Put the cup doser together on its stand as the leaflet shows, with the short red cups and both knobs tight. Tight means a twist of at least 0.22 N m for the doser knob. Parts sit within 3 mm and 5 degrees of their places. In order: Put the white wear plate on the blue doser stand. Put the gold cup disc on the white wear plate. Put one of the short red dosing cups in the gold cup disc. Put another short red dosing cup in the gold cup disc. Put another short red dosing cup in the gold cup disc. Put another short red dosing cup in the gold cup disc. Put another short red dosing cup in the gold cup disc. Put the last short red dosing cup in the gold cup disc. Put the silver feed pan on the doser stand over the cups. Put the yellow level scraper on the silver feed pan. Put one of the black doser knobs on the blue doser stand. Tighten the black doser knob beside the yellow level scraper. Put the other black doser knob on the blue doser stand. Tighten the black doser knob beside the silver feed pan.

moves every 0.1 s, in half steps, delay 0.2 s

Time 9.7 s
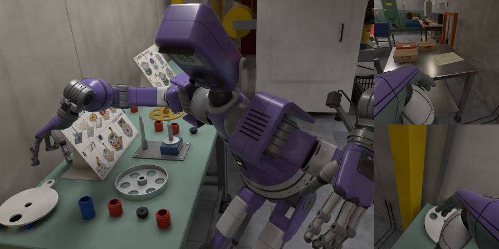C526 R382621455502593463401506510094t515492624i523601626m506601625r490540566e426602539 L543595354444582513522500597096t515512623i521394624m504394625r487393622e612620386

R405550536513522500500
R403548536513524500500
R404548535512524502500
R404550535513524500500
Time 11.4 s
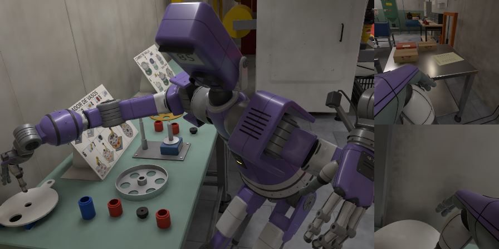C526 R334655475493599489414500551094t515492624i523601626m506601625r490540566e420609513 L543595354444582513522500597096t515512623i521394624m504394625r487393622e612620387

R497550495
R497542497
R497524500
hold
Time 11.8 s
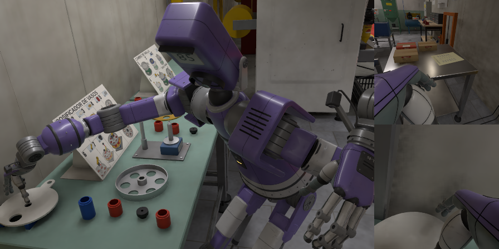C526 R334666473493599488414500551094t515492624i523601626m506601625r490540566e421614511 L543595354444582513522500597096t515512623i521394624m504394625r487393622e612620387

hold
hold
Rt500506500i500496500m500495500
hold
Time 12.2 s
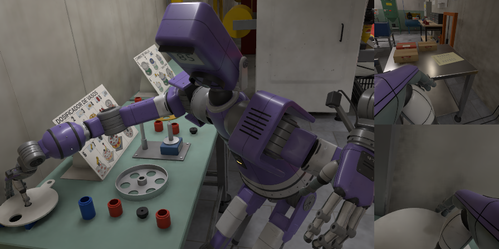C526 R333669474492599488414500551094t515492624i523601626m506601625r490540566e421615510 L543595354444582513522500597096t515512623i521394624m504394625r487393622e612620387

Rt500506500i500496499m500495500
Rt500499500i500497499m501495500
Rt500503501i500501500m501499500
Rt500515501i500496501m500495500r500500499
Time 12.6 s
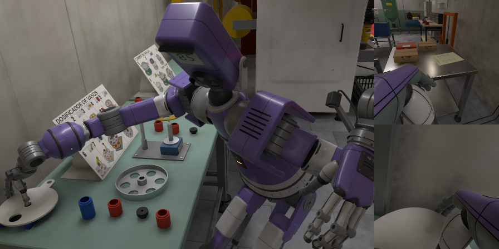C526 R333669474492599488414500551085t515497624i523597625m506597625r490540566e421615510 L543595354444582513522500597096t515512623i521394624m504394625r487393622e612620387

Rt501528500i500490502m500491500r500500497
Rt501534499i499485502m499485500
R500494500t501531499m500483500r500500497
R500484500i499483501m500482499r500500497
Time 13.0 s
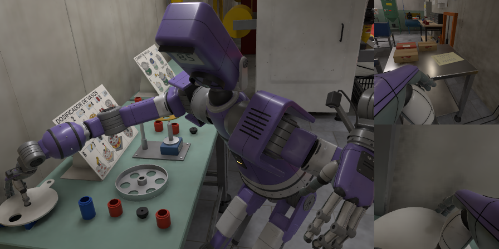C526 R333669474492599488414500551082t516500625i524597625m506597625r490540564e421615510 L543595354444582513522500597096t515512623i521394624m504394625r487393622e612620387

R500466500t501531498i499484501
R500442500m500483499r500500497
R500416500498500499500
R502396501r500501497
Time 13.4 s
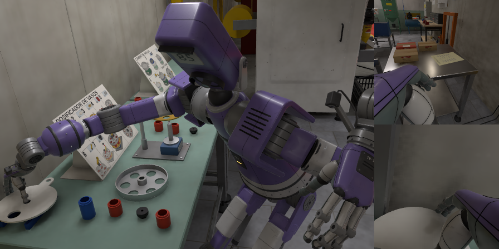C526 R333665474492599488414499551081t515500625i524596626m506596626r490540561e421614511 L543595354444582513522500597096t515512623i521394624m504394625r487393622e612620387

R502388501
R501386498
R502384501t502531498r500501498
R505384504
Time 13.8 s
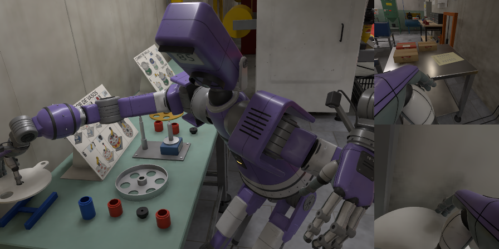C526 R333647474492599488414500551081t515500625i524596626m506596626r490541558e419605513 L543595354444582513522500597096t515512623i521394624m504394625r487393622e612620387

R508384506
R512388507
R519386511
R524390515
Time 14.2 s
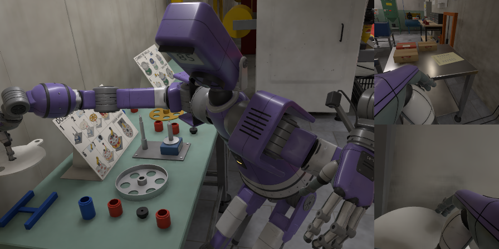C526 R335620475492599487414500551081t515500624i524596626m506596626r490542556e419594512 L543595354444582513522500597096t515512623i521394624m504394625r487393622e612620387

R529388519
R532392518
R533392520
R533392520
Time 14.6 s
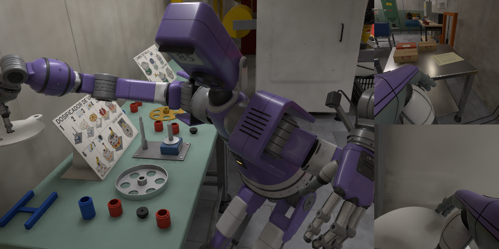C526 R340597478492599487414500551081t515500624i524596626m506596626r490542556e420583512 L543595354444582513522500597096t515512623i521394624m504394625r487393622e612620387

R532394521
R532396521
R529406519
R524422515
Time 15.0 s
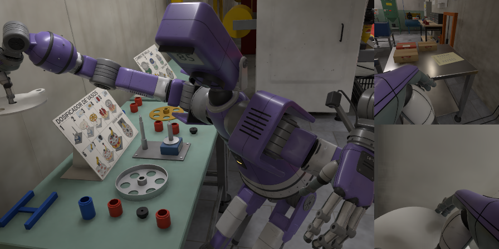C526 R346577481492599487414500551081t515500624i524596626m506596626r490542556e422571511 L543595354444582513522500597096t515512623i521394624m504394625r487393622e612620387

R516450508
R507476504
hold
hold
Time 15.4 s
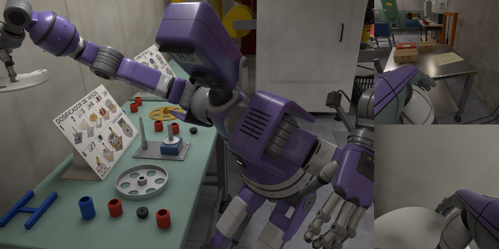C526 R351561485493599487414500551081t515500624i524596626m506596626r490542556e426561508 L543595354444582513522500597096t515512623i521394624m504394625r487393622e612620387

hold
B499499500
B497497498
B494493496
B491490495
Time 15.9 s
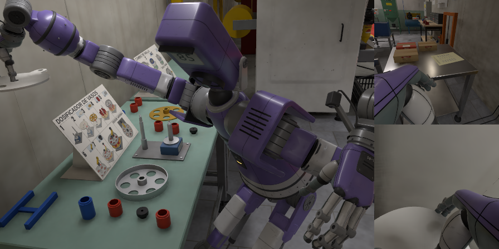C526 R351561485492599488414500551081t515500624i524596626m506596626r490542556e427560508 L543595354444582513522500597096t515512623i521394624m504394625r487393622e612620387

B488486493
B485483491
B483480489
B480477488
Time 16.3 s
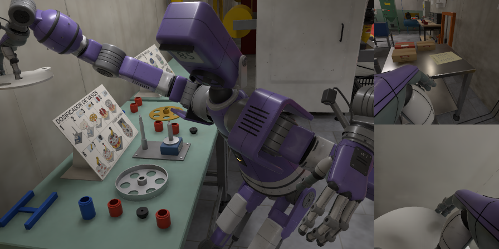C526 R352561492492599488415500552081t515500624i524596626m506596626r490542556e428560514 L542595359444582514524500597096t515512623i521394624m504394625r487393622e612620391

B477474486
B474471485
B472469483
B471467482
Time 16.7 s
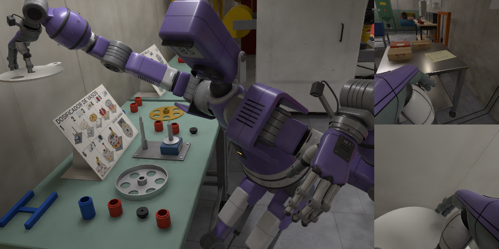C526 R354561511492599488417500555081t515500624i524596626m506596626r490542556e431560530 L540595371445582516527500596096t515512623i521394624m504394625r487393622e611620400

Rt503531498m499484498r500501500 B470466481
B468464481
B466462480
B465460479
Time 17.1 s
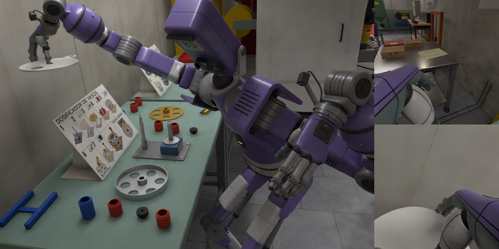C526 R360561538491599488420500560081t516500624i524596626m506596626r490542556e437560553 L538595389446582518532500595096t515512623i521394624m504394625r487393622e610620415

B464460478
B465461479
Rt500531498i500485501m500484499 B464460478
B464460478
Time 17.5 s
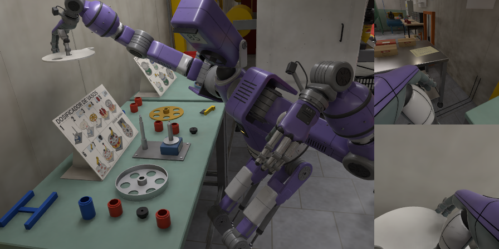C526 R368561570491599489423500564081t517500624i523596626m505596625r490543556e446560580 L537595411447582521537500593096t515512623i521394624m504394625r487393622e610620432

B464460478
B465460479
B466461480
B467463480
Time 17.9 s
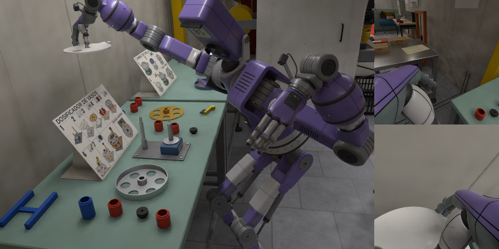C526 R378561603490599490428500569081t517500624i524596625m505596625r490543556e457560608 L537595433448582525543500590096t515512623i521394624m504394625r487393622e612620449

Rt499531498 B469466481
B470466482
B473469484
B474471485
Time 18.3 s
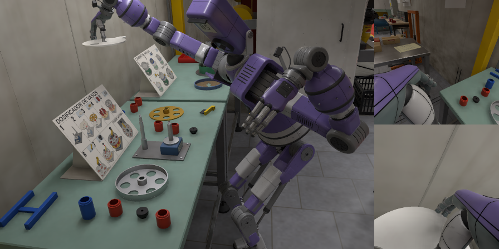C526 R390561632489599490432500573081t516500624i524596625m505596625r490543556e469560633 L538595453450582528548500587096t515512623i521394624m504394625r487393622e614620466

B477474486
B480477487
B482479489
Rt502531498 B485483491
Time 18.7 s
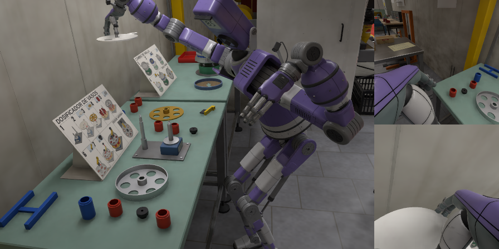C526 R399561653489599490435500576081t514500624i524596626m506596625r490543556e479560652 L540595468451582530552500585096t515512623i521394624m504394625r487393622e616620478

B487486492
B491489494
B494492496
hold
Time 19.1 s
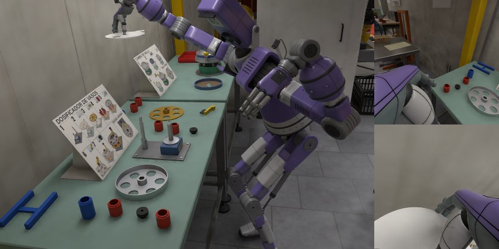C526 R407561669489599491437500578081t514500624i524596626m506596625r490543556e486560664 L542595479452582531555500584096t515512623i521394624m504394625r487393622e618620486

hold
hold
hold
Rt503531498
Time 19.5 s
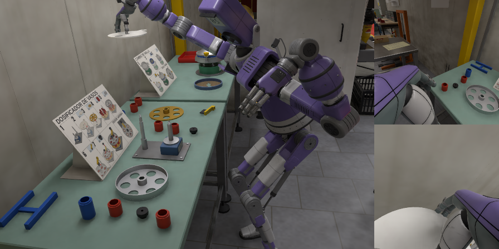C526 R408561672489599491438500578081t515500624i524596625m506596625r490543556e487560667 L542595482452582532555500583096t515512623i521394624m504394625r487393622e618620488

hold
hold
R501496498
R504480498500492500500
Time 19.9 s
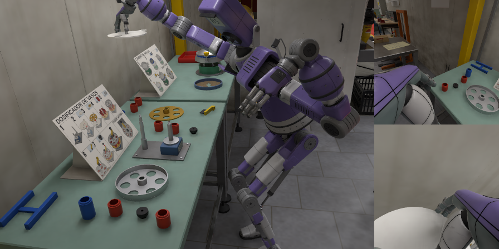C526 R408561672489599491438500578081t516500624i524596625m506596625r490543556e487560666 L542595482452582532555500583096t515512623i521394624m504394625r487393622e618620488

R507470498500482500500
R516498493500474500500
R525540492500472500500
R531576494498470499500
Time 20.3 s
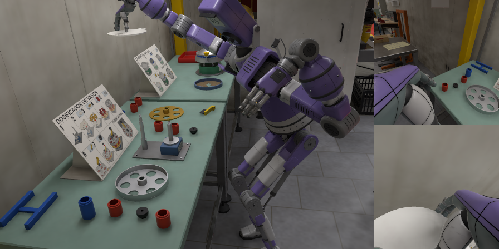C526 R409558672489599490433500574081t516500624i524596625m506596625r490543556e488558666 L542595482452582532555500583096t515512623i521394624m504394625r487393622e618620488

R533594491498468499500
R539608488498466499500t500531498i499485501m500484499
R540606486498468499500
R540610486498466496500
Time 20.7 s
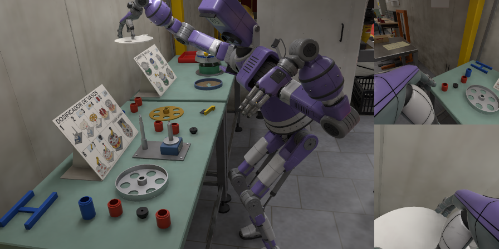C526 R415571670491599489419499558081t516500624i524596625m506596625r490543556e491573683 L542595482452582532555500583096t515512623i521394624m504394625r487393622e618620488

R537608487498466496500
R537608487498466499500
R537608487498468499500
R539610488498466499500
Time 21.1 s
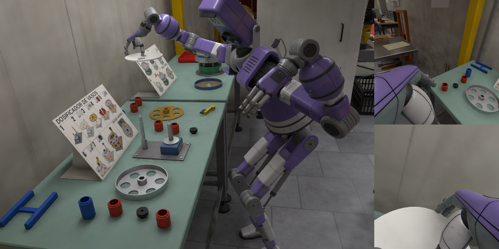C526 R422593666494599488407499537081t516500624i524596625m506596625r490543556e500588698 L542595482452582532555500583096t515512623i521394624m504394625r487393622e618620488

R537606489498466499500
R539610488498466499500
R537608487498468499500
R537608487500468497500
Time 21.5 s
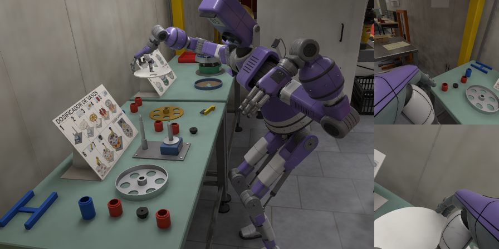C526 R430616664497599487401499514081t515500624i524596625m506596625r490543556e513595708 L542595482452582532555500583096t515512623i521394624m504394625r487393622e618620488

R536606488500468497500
R534606487498468499500
R530602489498470499500
R525590492500474500500
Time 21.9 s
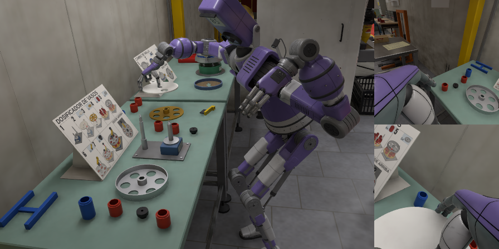C526 R438638661501599487400500491081t515500624i524596625m506596625r490543556e523597713 L542595482452582532555500583096t515512623i521394624m504394625r487393622e618620488

R514572496500482500500
R504542498500490500500
R500518500
R500502500
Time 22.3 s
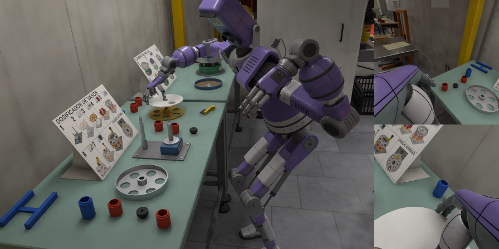C526 R443655659503599487404500474081t515500624i524596625m506596625r490543556e526599714 L542595482452582532555500583096t515512623i521394624m504394625r487393622e618620488

hold
hold
R500510500501500498500
R497528500506500499500
R497534500
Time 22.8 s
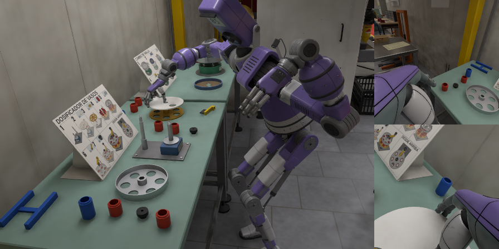C526 R443659659504599487404500471081t515500624i524596625m506596625r490543556e526599714 L542595482452582532555500583096t515512623i521394624m504394625r487393622e618620488

R498526499
R500520500
R500518500
R500512500
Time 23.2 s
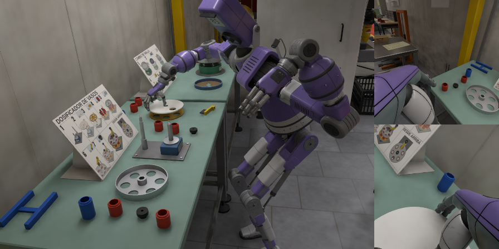C526 R442665659504599489404500471081t515500624i524596625m506596625r490543556e525601713 L542595482452582532555500583096t515512623i521394624m504394625r487393622e618620488

R500504500
hold
hold
Rt501530499i499486502m501485500
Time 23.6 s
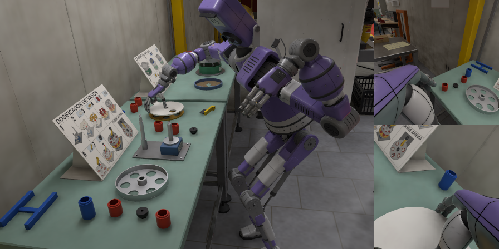C526 R442668659504599489404500471081t515500624i524596625m506596625r490543556e524602713 L542595482452582532555500583096t515512623i521394624m504394625r487393622e618620488

R500500500t500514501i499493501m500493500
Rt500499500i500499500m499500500
Rt500499500i500501500m499501500
Rt500499500i500502500m500502500
Rt500499500i500502500m500502500
Rt500498500i500503500m500503500
Rt500493500i500505500m500505500r500498504
Rt500495500i500503500m501503500r500497506
Rt500498500i500499500m501501500r500497507
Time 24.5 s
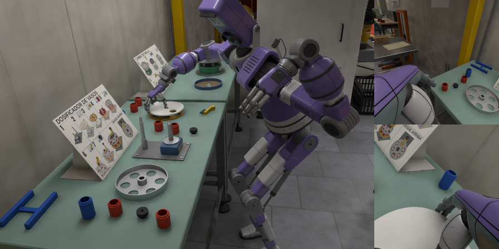C526 R442668659504599489404500471089t515496624i523600625m505599625r490543556e524602713 L542595482452582532555500583096t515512623i521394624m504394625r487393622e618620488

Ri500498501r500499506
hold
Rt500498500r500501503
hold
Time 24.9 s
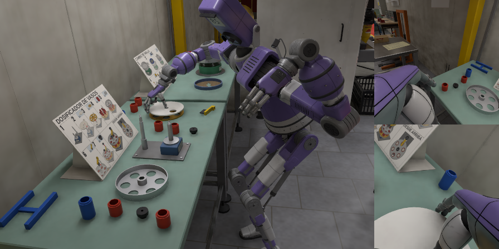C526 R442668659504599489404500471094t515493624i523601626m506602625r490540563e524602713 L542595482452582532555500583096t515512623i521394624m504394625r487393622e618620488

Rr500500501
hold
R500494500t500497499
R500482500
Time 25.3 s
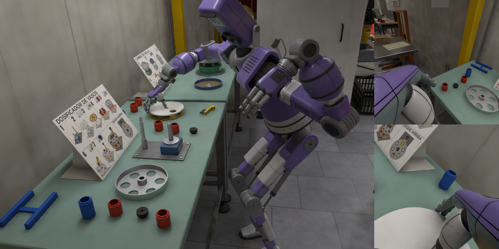C526 R442668659504599489404500471094t515493625i523601626m506602625r490540566e524602713 L542595482452582532555500583096t515512623i521394624m504394625r487393622e618620488

R500466500
R500450500t501500500
R500432500t500501501
R500410500
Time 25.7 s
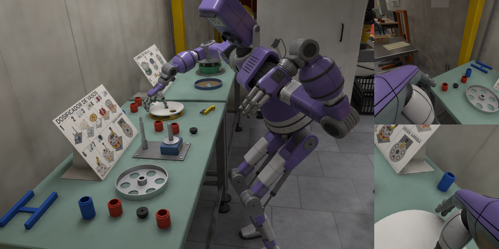C526 R442664659504599489404500471096t515491624i523601626m506602625r490540566e525601713 L542595482452582532555500583096t515512623i521394624m504394625r487393622e618620488

R500398500
R500394500
R500392500
R500392500
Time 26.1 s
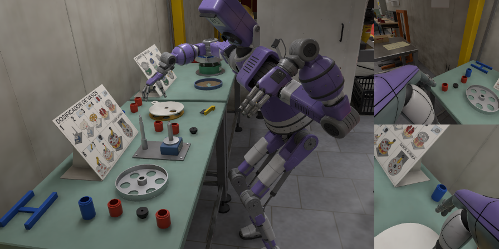C526 R442647659504599489404500471095t515492624i523601626m506602625r490540566e526598714 L542595482452582532555500583096t515512623i521394624m504394625r487393622e618620488

R500406500
R498426499e482490493 Le500498500
R500452500
hold
